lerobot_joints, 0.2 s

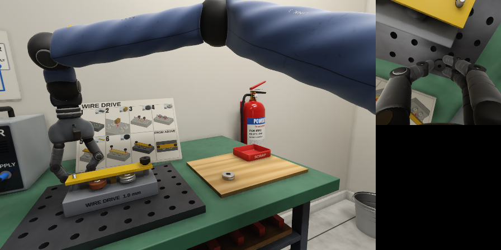R joints -45 134 36 82 -77 31 70, 814 -575 37, 0 0 -100, 71 70 0, 18, tips 0 -21 176, 15 19 177, -15 20 177. Torso joints 478. Base. Camera 408 -115 266, 14 -97 -18, -99 -13 -6
{"j1.pos": -44.8, "j2.pos": 134.0, "j3.pos": 36.1, "j4.pos": 81.6, "j5.pos": -76.6, "j6.pos": 31.5, "j7.pos": 70.2, "grip.pos": 12, "thumb_x.pos": 0.0, "thumb_y.pos": -20.7, "thumb_z.pos": 176.0, "index_x.pos": 15.2, "index_y.pos": 19.1, "index_z.pos": 177.1, "middle_x.pos": -15.2, "middle_y.pos": 20.5, "middle_z.pos": 177.2, "t1.pos": 478.4, "forward.pos": 0.0, "left.pos": 0.0, "turn_left.pos": 0.0}

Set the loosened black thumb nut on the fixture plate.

{"j1.pos": -44.0, "j2.pos": 134.7, "j3.pos": 32.7, "j4.pos": 82.9, "j5.pos": -72.9, "j6.pos": 32.5, "j7.pos": 72.0, "grip.pos": 2, "thumb_x.pos": 0.0, "thumb_y.pos": -12.7, "thumb_z.pos": 173.0, "index_x.pos": 15.2, "index_y.pos": 12.1, "index_z.pos": 175.1, "middle_x.pos": -15.2, "middle_y.pos": 13.5, "middle_z.pos": 175.2, "t1.pos": 479.2, "forward.pos": 0.1, "left.pos": 0.0, "turn_left.pos": 0.0}
